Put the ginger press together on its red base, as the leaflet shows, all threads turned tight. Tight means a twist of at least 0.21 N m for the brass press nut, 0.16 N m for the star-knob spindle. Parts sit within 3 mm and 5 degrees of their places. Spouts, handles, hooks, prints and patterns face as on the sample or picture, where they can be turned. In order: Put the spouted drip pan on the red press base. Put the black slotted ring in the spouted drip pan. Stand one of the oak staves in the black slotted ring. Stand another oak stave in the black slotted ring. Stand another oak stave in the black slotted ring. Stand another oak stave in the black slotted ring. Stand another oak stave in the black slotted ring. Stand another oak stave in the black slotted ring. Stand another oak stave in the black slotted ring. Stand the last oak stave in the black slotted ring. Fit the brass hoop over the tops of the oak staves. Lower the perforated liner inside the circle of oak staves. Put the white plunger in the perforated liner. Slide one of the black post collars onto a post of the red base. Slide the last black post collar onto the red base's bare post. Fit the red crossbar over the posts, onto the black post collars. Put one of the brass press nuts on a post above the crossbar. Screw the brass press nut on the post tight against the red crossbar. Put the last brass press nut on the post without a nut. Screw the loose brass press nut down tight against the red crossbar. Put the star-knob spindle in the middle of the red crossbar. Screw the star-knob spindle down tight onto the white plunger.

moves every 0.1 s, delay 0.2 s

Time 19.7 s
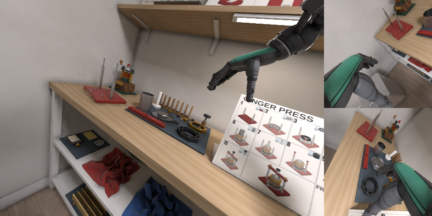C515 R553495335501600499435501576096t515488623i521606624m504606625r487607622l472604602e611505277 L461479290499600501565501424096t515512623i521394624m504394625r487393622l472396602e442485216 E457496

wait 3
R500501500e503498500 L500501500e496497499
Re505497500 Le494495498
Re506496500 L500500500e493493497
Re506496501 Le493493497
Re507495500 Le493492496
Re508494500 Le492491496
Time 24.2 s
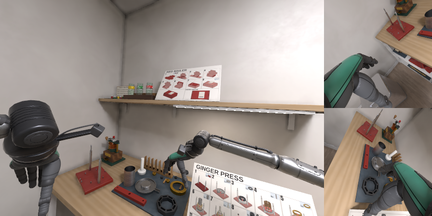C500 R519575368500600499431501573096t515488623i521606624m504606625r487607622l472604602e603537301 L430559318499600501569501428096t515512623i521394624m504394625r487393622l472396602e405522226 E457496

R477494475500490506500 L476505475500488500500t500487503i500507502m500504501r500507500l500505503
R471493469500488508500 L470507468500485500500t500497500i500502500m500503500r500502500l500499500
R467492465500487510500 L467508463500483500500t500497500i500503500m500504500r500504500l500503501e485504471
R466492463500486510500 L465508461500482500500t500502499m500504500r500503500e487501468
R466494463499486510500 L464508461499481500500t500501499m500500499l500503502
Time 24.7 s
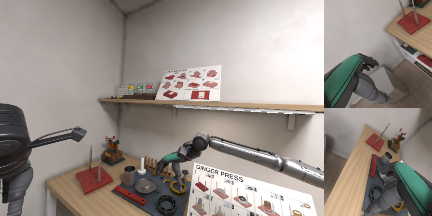C500 R507573356490600499421493560096t515488623i521606624m504606625r487607622l472604602e604538300 L419562306499600501582501443083t515501626i521404626m504401626r488402622l472401605e398524214 E457496

R465495463499486510500 L464508461499481500500t500490501i500504501m500504500
R465496463499486509500 L464509462499481500500t500500499i500500499m500501500l500498499
R465496463498486509500 L464509462499482500500t500496500i500502500m500502500
R465496464497486510500 L465509461499482500500t500487500i500507500m500505500e494507470
R466498463497485510500 L465509461500481500500t500499500i500501500m500501500e495507467
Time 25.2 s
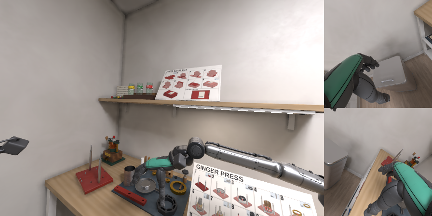C500 R488570336474596494410479538096t515488623i521606624m504606625r487607622l472604602e601541306 L400566285499600501597501475078t515498625i521406626m504405625r488405622l472404607e392528198 E457496

R466499463497485509500 L465508461500481500500t500505499i500498499e497508471
R466499463496486509500 L465508461499482500500i500495499e498509471
R465500463495486509500 L464509461499482500500
R465501463495486509500 L464509462500481500500
R465501464495486509500 L465509462500481500500
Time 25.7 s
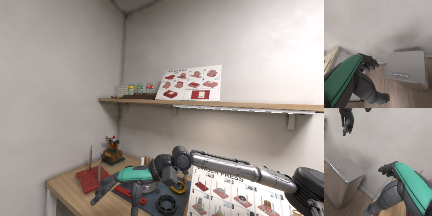C500 R470568316462590480408465516096t515488623i521606624m504606625r487607622l472604602e592548318 L381571265500600500600500508078t515499624i521406625m504406625r488405622l472404606e391532181 E457496

R466501464495486509500 L465509461500482500500
R466501464495486508500 L465509461499482500500e503509478
R469501467495487507500 L465509461499481500500e504506479
R474501473495489506500 L466509462500482500500
R482501480496492505500e476511508 L469508466500484500500
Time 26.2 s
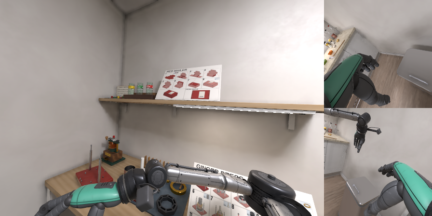C500 R451569296457582461412452495096t515488623i521606624m504606625r487607622l472604602e572560331 L362576244500600500591500541080t515500624i521406625m504406625r488405622l472404606e392538169 E457496

R489501487498495503500 L474506471500486500500
R495500494 L481504479500490501500
L488503487500493501500
R500499500 L495501494
L499500498499499500500
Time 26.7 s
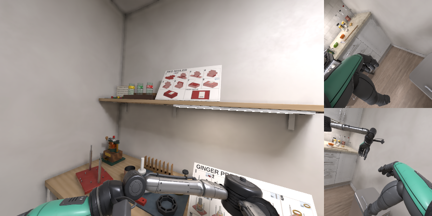C500 R444570288458577453416447488096t515488623i521606624m504606625r487607622l472604602e564564334 L348580229500600501578500562080t515500624i521406625m504406625r488405622l472404606e393541163 E457496

hold
hold
L500499500 B500500499
B501501494
B503503487
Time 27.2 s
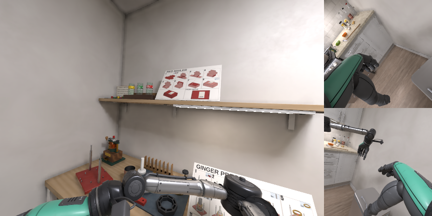C500 R444570288457577453416447488096t515488623i521606624m504606625r487607622l472604602e564564333 L347580228500600500577500564080t515500624i521406625m504406625r488405622l472404606e393541163 E457496

B505505481
B507507475
B508508468
B509509461
B511510455
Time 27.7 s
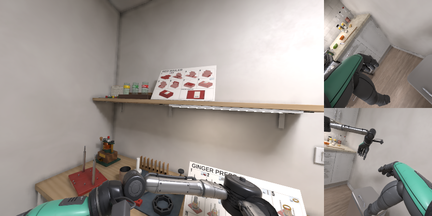C500 R444569288457577453416447488096t515488623i521606624m504606625r487607622l472604602e565564333 L347580228500600500577500564080t515500624i521406625m504406625r488405622l472404606e392541165 E457496

B512512450
B514513445
B515514440
B517515435
B517516430
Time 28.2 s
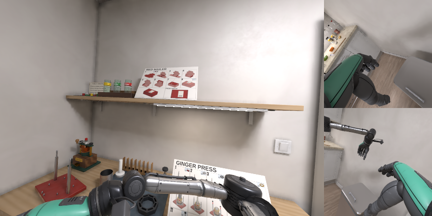C500 R444569288457577453416447488096t515488623i521606624m504606625r487607622l472604602e565564332 L347580228500600500577500564080t515500624i521406625m504406625r488405622l472404606e390541166 E457496

B518517426
B519518423
B521518421
B521518418
B521519416
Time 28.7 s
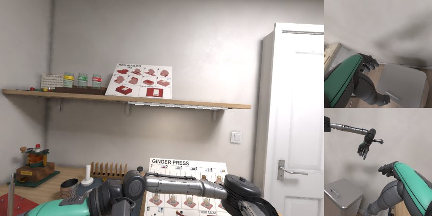C500 R444569288457577453416447488096t515488623i521606624m504606625r487607622l472604602e566564332 L347580228500600500577500564080t515500624i521406625m504406625r488405622l472404606e390541167 E457496

B522520414
B522520413
B522520413
B522520413
B523519413
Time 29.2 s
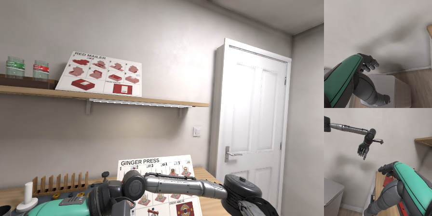C500 R444569288457577453416447488096t515488623i521606624m504606625r487607622l472604602e566564332 L347580228500600500577500564080t515500624i521406625m504406625r488405622l472404606e390541167 E457496

B522519414
B521519417
B520519419
B520518421
B520517424
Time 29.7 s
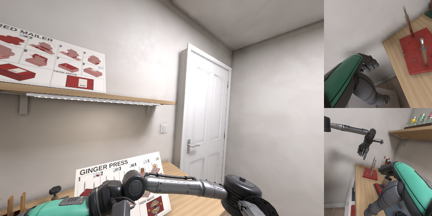C500 R444570288457577453416447488096t515488623i521606624m504606625r487607622l472604602e566564332 L347580228500600500577500564080t515500624i521406625m504406625r488405622l472404606e390541167 E457496

B519517427
B517516431
B516515436
B515513441
B513513446
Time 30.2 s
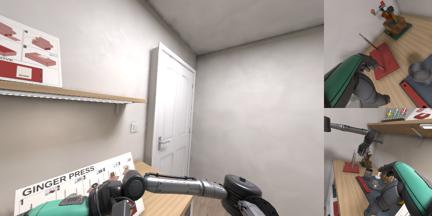C500 R444570288458577453416447488096t515488623i521606624m504606625r487607622l472604602e566564332 L347580228500600500577500564080t515500624i521406625m504406625r488405622l472404606e391541166 E457496

B511511451
B510510457
B509509463
B508508469
B506506476
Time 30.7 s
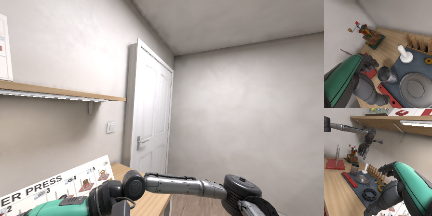C500 R444570288457577453416447488096t515488623i521606624m504606625r487607622l472604602e565564333 L347580228500600500577500564080t515500624i521406625m504406625r488405622l472404606e392541165 E457496

B504504483
B503503489
hold
hold
hold
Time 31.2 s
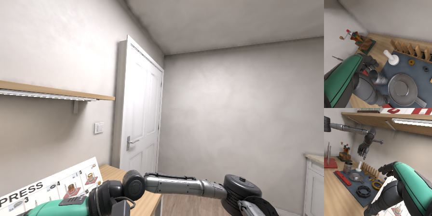C500 R444569288457577453416447488096t515488623i521606624m504606625r487607622l472604602e564564334 L347580228500600500577500564080t515500624i521406625m504406625r488405622l472404606e393541164 E457496

hold
hold
hold
E506502
E524508
E552517
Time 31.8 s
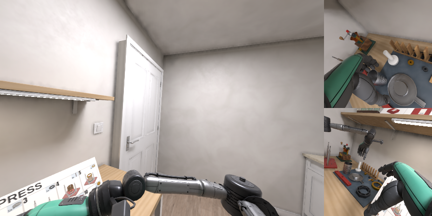C500 R444569288457577453416447489096t515488623i521606624m504606625r487607622l472604602e564564333 L347580229500600500577500564080t515500624i521406625m504406625r488405622l472404606e393541164 E457497

E584527
E613537
E637545
E654551
E663554
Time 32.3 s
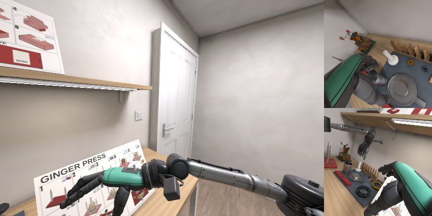C510 R475566306441577476419447525096t515488623i521606624m504606625r487607622l472604602e603560295 L362577293500600500597500525080t515500624i521406625m504406625r488405622l472404606e375538215 E482505

E663554
E653550
E636544
E610536
E579526
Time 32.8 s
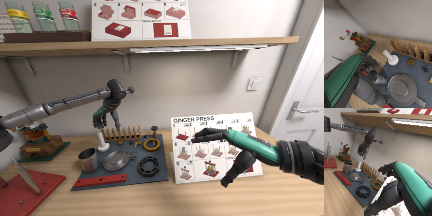C525 R541560299443577527464447577096t515488623i521606624m504606625r487607622l472604602e619554198 L455571374500600500584500445080t515500624i521406625m504406625r488405622l472404606e407532311 E530520

E546516
hold
hold
hold
hold
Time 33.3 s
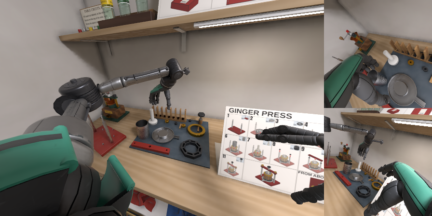C529 R559558286452577542487447584096t515488623i521606624m504606625r487607622l472604602e607553167 L497569381500600500565500424080t515500624i521406625m504406625r488405622l472404606e433530334 E546526

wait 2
L500506500
L499514500
L498525499
L498534499
L498545499
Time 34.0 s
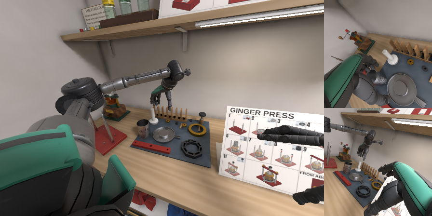C529 R559558286452577542487447584096t515488623i521606624m504606625r487607622l472604602e607553166 L497573381500600500565500424080t515500624i521406625m504406625r488405622l472404606e433532334 E546526

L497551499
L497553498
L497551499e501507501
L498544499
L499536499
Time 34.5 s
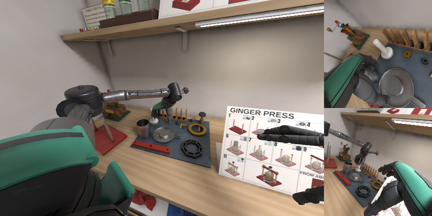C529 R559558286452577542487447584096t515488623i521606624m504606625r487607622l472604602e607553166 L496598380500600499565500424080t515500624i521406625m504406625r488405622l472404606e432537334 E546526

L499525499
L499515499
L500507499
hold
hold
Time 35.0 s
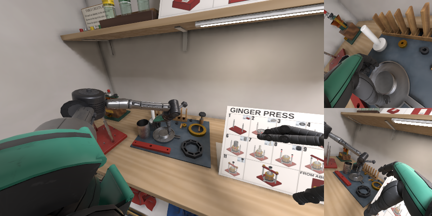C529 R559558286452577542487447584096t515488623i521606624m504606625r487607622l472604602e607553166 L495613379500600499565499424080t515500624i521406625m504406625r488405622l472404606e434540335 E546526

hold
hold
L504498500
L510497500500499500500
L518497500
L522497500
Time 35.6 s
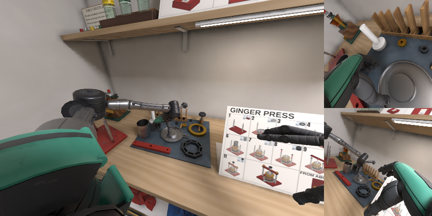C529 R559558286452577542487447584096t515488623i521606624m504606625r487607622l472604602e607553166 L497613379500600499565499424080t515500624i521406625m504406625r488405622l472404606e436540336 E546526

L523498499
L520500499500499500500
L513502500
L506503500
hold
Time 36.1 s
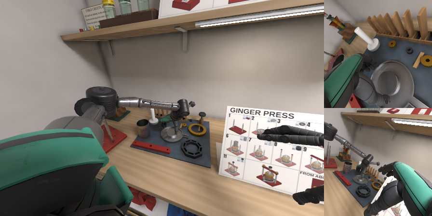C529 R559558286452577542487447584096t515488623i521606624m504606625r487607622l472604602e607553166 L507612379500600499566500425080t515500624i521406625m504406625r488405622l472404606e445540338 E546526

L500501500
hold
hold
L500501499
L500504499
L499507500
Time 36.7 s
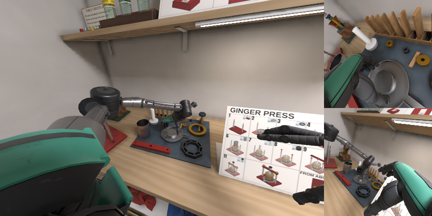C529 R559558286452577542487447584096t515488623i521606624m504606625r487607622l472604602e607553166 L508613379500600499566499425080t515500624i521406625m504406625r488405622l472404606e446540338 E546526

L499510500501500499500
L500511500
L500511500
L500508500
L500505500
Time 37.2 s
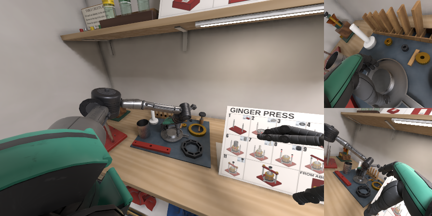C529 R559558286452577542487447584096t515488623i521606624m504606625r487607622l472604602e607553166 L508618379501600500566499425080t515500624i521406625m504406625r488405622l472404606e447542338 E546526

hold
L500501500
Lt500495500i500504500m500503500r500503500l500510503
Lt500490500i500509500m500508500r500508500l500512503
Lt500487500i500513500m500512500r500512500l500511502
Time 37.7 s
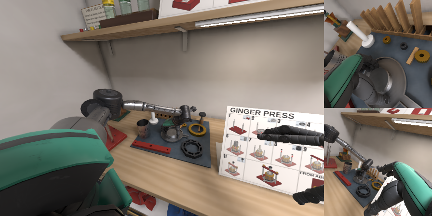C529 R559558286452577542487447584096t515488623i521606624m504606625r487607622l472604602e607553166 L508620379501600500566499425080t515500624i521406625m504406625r488405622l472404606e447542339 E546526

Lt500494500i500506500m500511500r500511500l500506500
Lt500500501i500501500m500505500r500505500
Lt500493500i500504500m500501499r500504500
Lt501480498i500510500m500503499r500502500
Lt502469495i500516499m500506499
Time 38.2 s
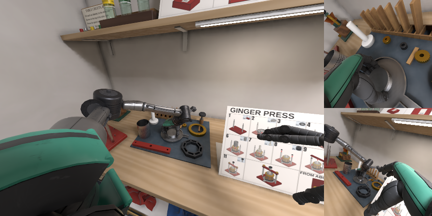C529 R559558286452577542487447584096t515488623i521606624m504606625r487607622l472604602e607553166 L508620379501600500566499425063t515493624i521415625m504415626r488418622l472418609e447542339 E546526

L500499499t502468494i499517498m500508499
L499496500t502469494i499519498m500511499r500502500l500502500e500495500
L498492500500501500500
L496483500500503500500
L492476500500505500500
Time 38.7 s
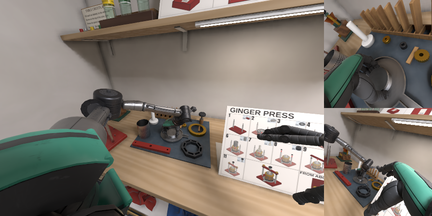C529 R559558286452577542487447584096t515488623i521606624m504606625r487607622l472604602e607552166 L508620379501600500566499425059t515489624i521415625m503414625r488421622l472419609e447541338 E546526

L486466501500508500500t501471495i499518498m501510498
L481458502500512500500t501473495
L476453502500515500500t501474495i499517498
L473451502499517500500t501475496i499516499m501509499
L471451502499518500500t501476496
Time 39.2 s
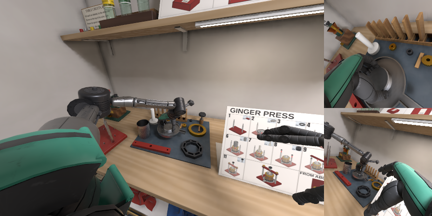C529 R559558286452577542487447584096t515488623i521606624m504606625r487607622l472604602e607553166 L501604380501600500554500416059t515489624i521415625m504415626r488421622l472420609e431538334 E546526

L471451502500518500500i499515499
L470453502500518500500
L468456502500518500500t501475496i499516498
L464462502499518500500
L459468502499517500500e475517472
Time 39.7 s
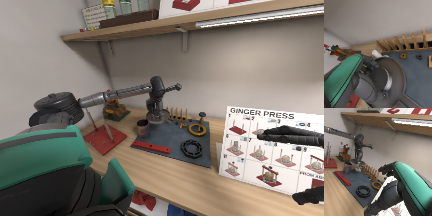C529 R559558286452577542487447584096t515488623i521606624m504606625r487607622l472604602e607553166 L486579381501600500524499403059t515489624i521415625m504414626r488421622l472420609e412540321 E546526

L454475502500517500500
L450480502500517500500
L448482502500517500500
L447483501500517500500
L447486501500516500500e489516477
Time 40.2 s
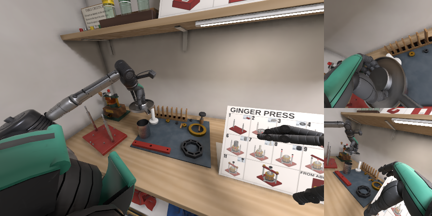C529 R559558285452577542487447584096t515488623i521606624m504606625r487607622l472604602e607552166 L462565383501600499493499400059t515489624i521415625m504414626r488421622l472420609e399548306 E546526

L447489502500516500500e494514484
L447493502500516501500e495510486
L446497502500515501500e496508488
L446502502500514500500e497507490
L447505502501515500500e499505495
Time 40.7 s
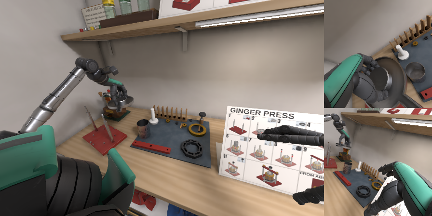C529 R559558286452577542487447584096t515488623i521606624m504606625r487607622l472604602e607553166 L434560384500600499465499406059t515489624i521415625m504414626r488421622l472420609e395555296 E546526

L448507502501515500500e500502499
L451510501501515501500
L459517500500515501500
L469525499500515501500
L480536497501515501500
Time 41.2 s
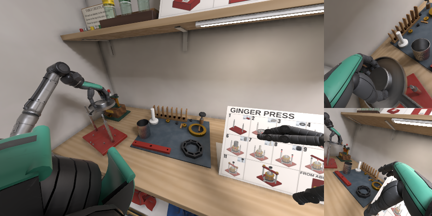C529 R559558286452577542487447584096t515488623i521606624m504606625r487607622l472604602e607553166 L406564385500600499442500419059t515489624i521415625m504414626r488421622l472420609e395556295 E546526

L488544496501515500500
L494549495500516500500e503513497
L497551494500516500500
L499551495501515500500
L498548495501514500500
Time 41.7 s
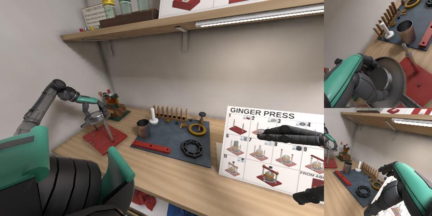C529 R559558286452577542487447584096t515488623i521606624m504606625r487607622l472604602e607553166 L398587384500600499421499438059t515489624i521415625m504414626r488421622l472420609e396561294 E546526

L499540496501511500500
L499531497500508500500
L500519498500504501500
L500510499500502501500
L501503499
